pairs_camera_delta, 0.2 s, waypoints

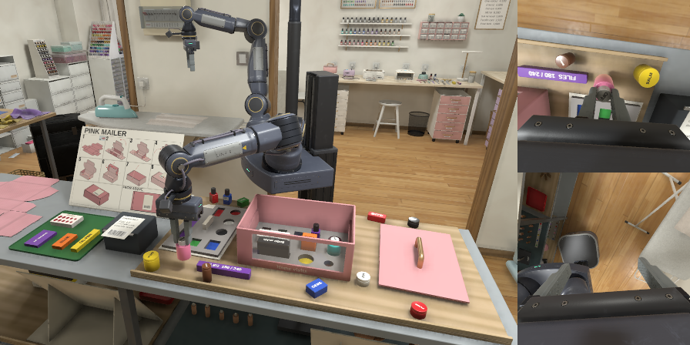R -314 -491 1685, 0 92 40, -27 -38 88, 110. L -204 177 972, 0 92 39, -98 -9 19, 22. Base. Camera 655, 0 -92 -40

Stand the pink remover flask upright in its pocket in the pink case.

R: position x=+0 y=+0 z=+0 rotation rx=-0.1 ry=+0.0 rz=+0.1 | L: position x=+35 y=-37 z=-7 rotation rx=+0.1 ry=-4.2 rz=-1.9 grip=-22 | base forward=+0 left=+0 turn_left=+0.0
